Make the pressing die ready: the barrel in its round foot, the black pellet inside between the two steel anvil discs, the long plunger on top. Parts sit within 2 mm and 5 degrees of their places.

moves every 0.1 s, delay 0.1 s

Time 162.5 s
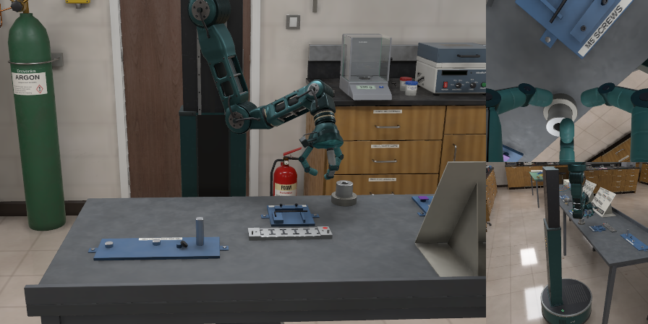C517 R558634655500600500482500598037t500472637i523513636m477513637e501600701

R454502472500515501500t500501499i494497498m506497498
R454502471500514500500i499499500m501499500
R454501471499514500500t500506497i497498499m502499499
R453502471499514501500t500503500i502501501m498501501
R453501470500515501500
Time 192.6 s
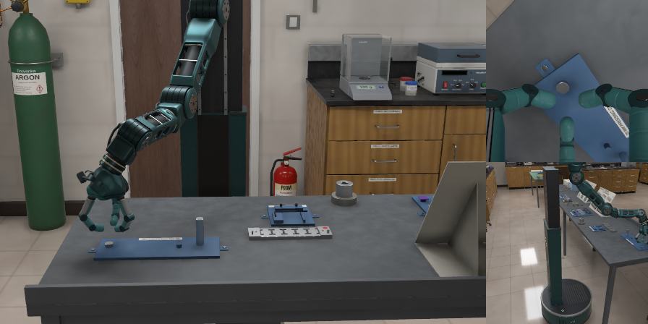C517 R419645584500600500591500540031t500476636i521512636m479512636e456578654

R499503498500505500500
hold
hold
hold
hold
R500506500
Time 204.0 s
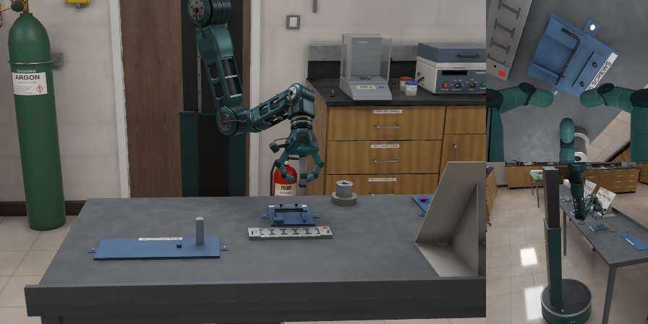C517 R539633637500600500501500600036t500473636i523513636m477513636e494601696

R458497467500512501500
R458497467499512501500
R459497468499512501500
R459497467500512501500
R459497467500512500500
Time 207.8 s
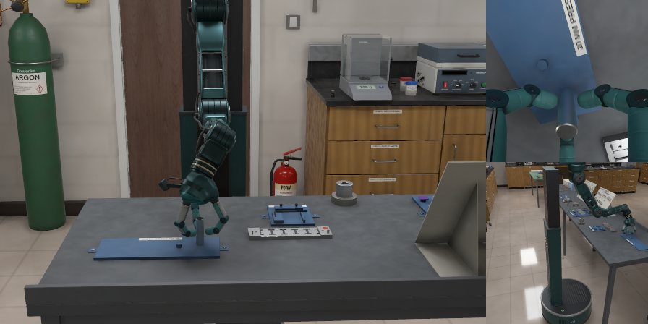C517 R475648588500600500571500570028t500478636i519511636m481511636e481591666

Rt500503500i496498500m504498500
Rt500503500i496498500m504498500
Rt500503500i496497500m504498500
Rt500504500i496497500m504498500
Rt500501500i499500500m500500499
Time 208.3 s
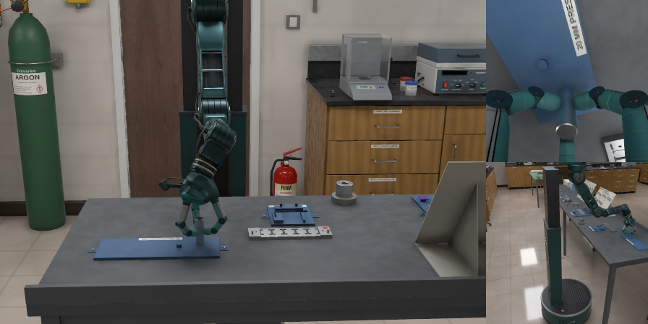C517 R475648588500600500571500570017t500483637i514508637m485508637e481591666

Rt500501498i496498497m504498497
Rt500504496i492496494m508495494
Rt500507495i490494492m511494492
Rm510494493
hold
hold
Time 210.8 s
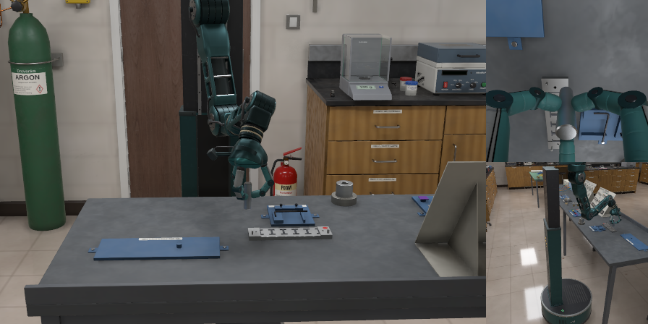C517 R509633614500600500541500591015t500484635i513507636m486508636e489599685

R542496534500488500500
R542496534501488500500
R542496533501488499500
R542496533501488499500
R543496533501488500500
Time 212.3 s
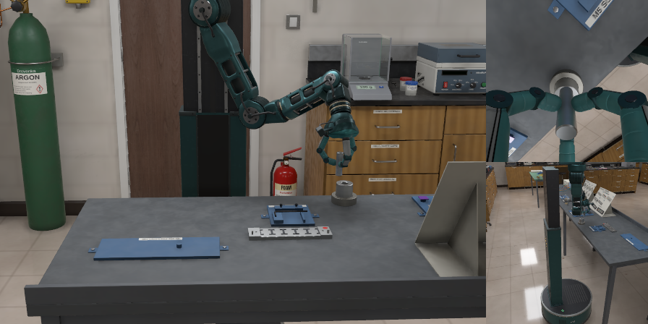C517 R573628663500600500477500597015t500484635i513507636m486508636e511596700

R511504509500488500500
R505503504
R501502501501498499500
hold
hold
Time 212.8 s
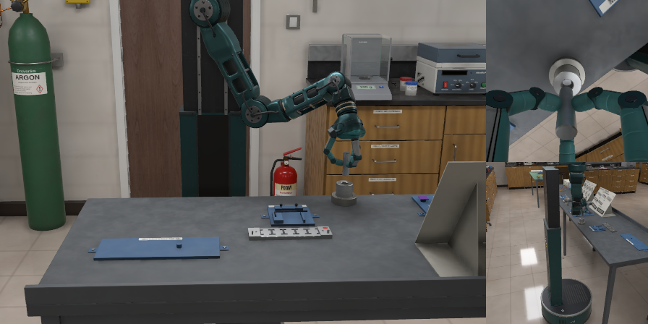C517 R577629667500600500465500594015t500484635i513507636m486508636e513596701

hold
R499505501
R499511501
R499512501
R499509501
R499508501t500505497m509494493
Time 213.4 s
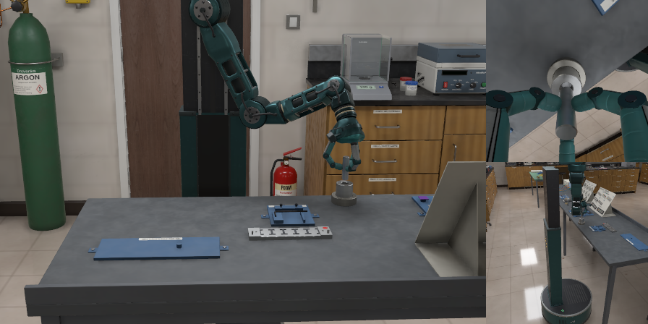C517 R577633667500600500465500594015t500484635i513507636m486508636e511596702

R500506500
R500505500
R500506500
R499508500
R500508500
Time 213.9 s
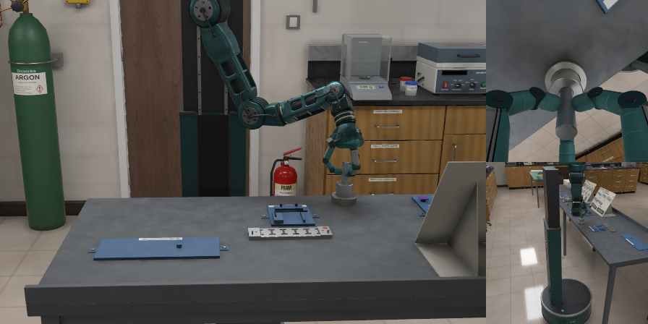C517 R577637667500600500465500594015t500484635i513507636m486508636e510597702

R500506500
R500504500
hold
hold
hold
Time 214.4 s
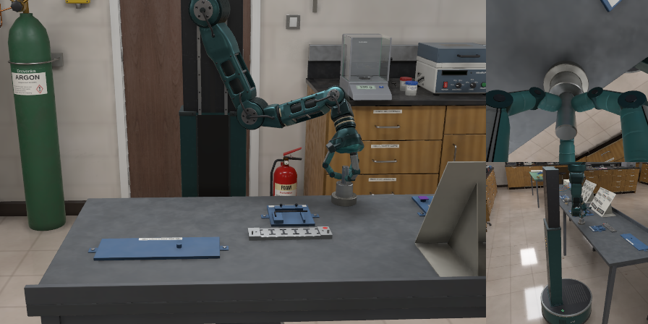C517 R577640667500600500465500594015t500484635i513507636m486508636e510597703

hold
hold
R499500500
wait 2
R500501500t500504498i493496495m507495495
Rt500501499i497498498m503498498
Rt500499500i501500500m499500500
Rt500499500i501501500
Rt500498500i502501500m498501500
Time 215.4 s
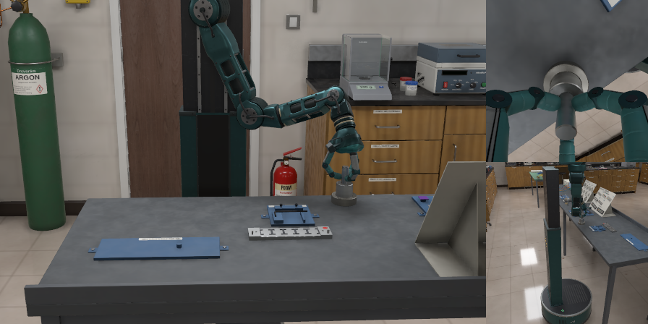C517 R577640667500600500465500594017t500482635i514508636m485508636e509597703

Rt500497500i502501500m498501500
Rt500494501i506504500m495503500
Rt500492500i508505500m493504500
Rt500495500
Rt500497500
hold
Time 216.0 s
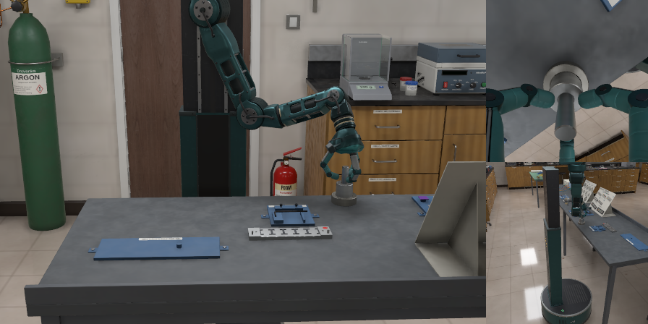C517 R577640667500600500465500594033t500474636i521512636m479512636e509597703

hold
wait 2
R499490500t500498501i502501501m497502501
R499480500t500493503i507504504m492504504
R500471500t500490508i512507511m488507511
R500467500t500484515i512507514m489507514
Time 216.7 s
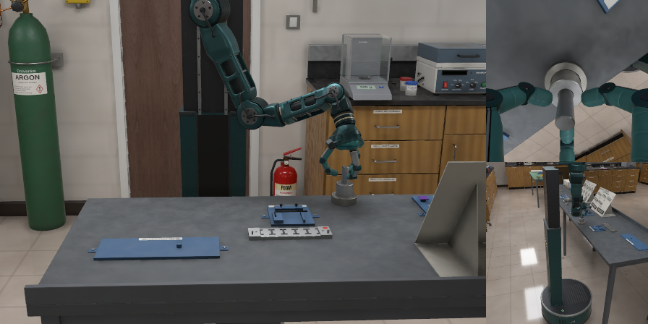C517 R577635667500600500465500594046t500469638i527516639m473516639e511597702

R500466500t500482513i512507510m489507510
R500468500t500484507i513507506m487507506
R501473500
R500480500
R500490500
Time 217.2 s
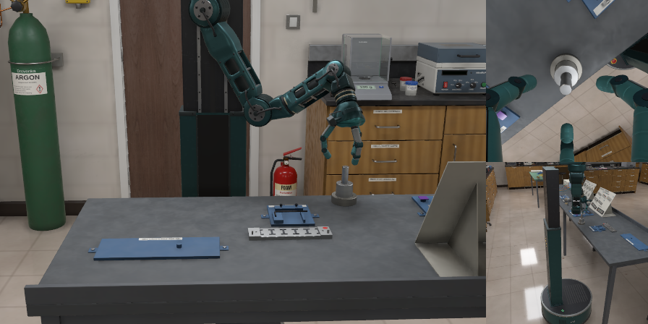C517 R577619667501600500465500594087t500447653i545526652m456526652e516594701

R500497500
hold
hold
hold
hold
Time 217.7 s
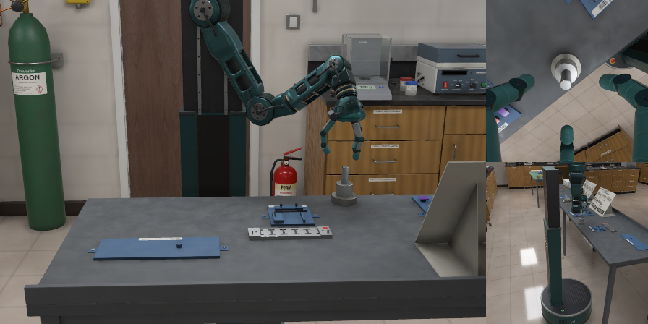C517 R577617667500600500465500594091t500446652i547527652m453527652e517593700

hold
hold
hold
hold
hold
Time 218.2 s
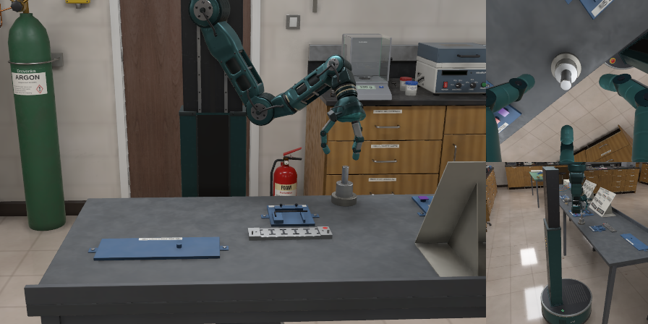C517 R577617667500600500465500594091t500446652i547527652m453527652e517593700

done
